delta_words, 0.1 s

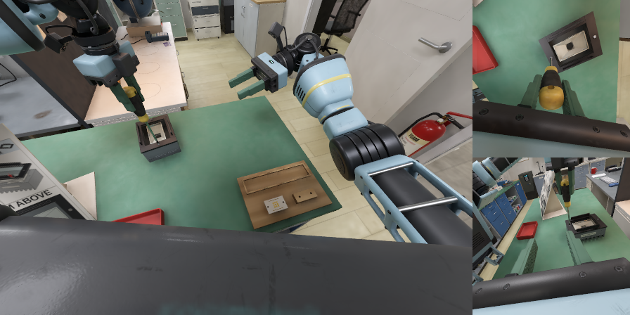R 4 243 404, -88 26 -40, -41 0 91, 50. L -269 254 360, 0 100 -1, 22 1 98, 33. Base. Head 4 55. Camera 490, 0 82 58, 100 0 0

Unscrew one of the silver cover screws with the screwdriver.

R away 1 tipaway 0 L up 4 away 1 close 33 B500500500 E500499
